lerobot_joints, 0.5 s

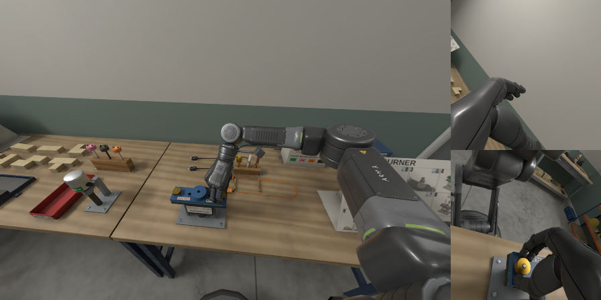R joints 90 35 -97 90 127 -79 -88, 394 -96 972, 0 0 -100, -73 68 0, 30, tips 14 24 124, 24 70 125, 6 70 125, -10 42 58, -22 41 52. L joints 24 119 34 142 -115 51 -19, 333 184 1447, 71 -70 -8, -70 -68 -19, 96, tips 15 12 123, 21 -106 124, 4 -106 125, -13 -107 122, -28 -104 102. Torso joints 333. Base. Head -15 38. Camera 81 -22 1437, 75 -20 -63, -26 -97 0
{"right_j1.pos": 89.8, "right_j2.pos": 34.8, "right_j3.pos": -96.8, "right_j4.pos": 90.3, "right_j5.pos": 126.5, "right_j6.pos": -78.8, "right_j7.pos": -87.8, "right_grip.pos": 32, "right_thumb_x.pos": 14.5, "right_thumb_y.pos": 24.4, "right_thumb_z.pos": 124.1, "right_index_x.pos": 23.8, "right_index_y.pos": 70.0, "right_index_z.pos": 125.2, "right_middle_x.pos": 5.7, "right_middle_y.pos": 69.6, "right_middle_z.pos": 125.1, "right_ring_x.pos": -9.6, "right_ring_y.pos": 42.1, "right_ring_z.pos": 57.8, "right_little_x.pos": -22.1, "right_little_y.pos": 40.6, "right_little_z.pos": 51.7, "left_j1.pos": 24.0, "left_j2.pos": 118.8, "left_j3.pos": 33.6, "left_j4.pos": 142.2, "left_j5.pos": -115.2, "left_j6.pos": 50.9, "left_j7.pos": -18.6, "left_grip.pos": 100, "left_thumb_x.pos": 15.0, "left_thumb_y.pos": 12.0, "left_thumb_z.pos": 123.1, "left_index_x.pos": 21.1, "left_index_y.pos": -105.6, "left_index_z.pos": 124.2, "left_middle_x.pos": 4.0, "left_middle_y.pos": -106.2, "left_middle_z.pos": 125.3, "left_ring_x.pos": -12.6, "left_ring_y.pos": -106.9, "left_ring_z.pos": 121.5, "left_little_x.pos": -28.1, "left_little_y.pos": -104.4, "left_little_z.pos": 102.2, "t1.pos": 333.0, "forward.pos": 0.0, "left.pos": 0.0, "turn_left.pos": 0.0, "pan.pos": -15.0, "tilt.pos": 37.9}

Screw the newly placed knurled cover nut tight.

{"right_j1.pos": 90.4, "right_j2.pos": 19.8, "right_j3.pos": -98.2, "right_j4.pos": 79.8, "right_j5.pos": 120.2, "right_j6.pos": -104.9, "right_j7.pos": -126.7, "right_grip.pos": 21, "right_thumb_x.pos": 15.3, "right_thumb_y.pos": 28.0, "right_thumb_z.pos": 124.2, "right_index_x.pos": 23.7, "right_index_y.pos": 60.9, "right_index_z.pos": 125.1, "right_middle_x.pos": 5.9, "right_middle_y.pos": 64.4, "right_middle_z.pos": 125.1, "right_ring_x.pos": -9.6, "right_ring_y.pos": 40.1, "right_ring_z.pos": 65.9, "right_little_x.pos": -21.1, "right_little_y.pos": 38.6, "right_little_z.pos": 59.9, "left_j1.pos": 23.8, "left_j2.pos": 118.8, "left_j3.pos": 33.6, "left_j4.pos": 142.4, "left_j5.pos": -115.5, "left_j6.pos": 50.9, "left_j7.pos": -18.3, "left_grip.pos": 100, "left_thumb_x.pos": 15.0, "left_thumb_y.pos": 11.9, "left_thumb_z.pos": 123.1, "left_index_x.pos": 21.1, "left_index_y.pos": -105.6, "left_index_z.pos": 124.2, "left_middle_x.pos": 4.0, "left_middle_y.pos": -106.2, "left_middle_z.pos": 125.3, "left_ring_x.pos": -12.6, "left_ring_y.pos": -106.9, "left_ring_z.pos": 121.5, "left_little_x.pos": -28.2, "left_little_y.pos": -104.4, "left_little_z.pos": 102.2, "t1.pos": 334.2, "forward.pos": 0.0, "left.pos": 0.0, "turn_left.pos": 0.0, "pan.pos": -15.0, "tilt.pos": 37.9}
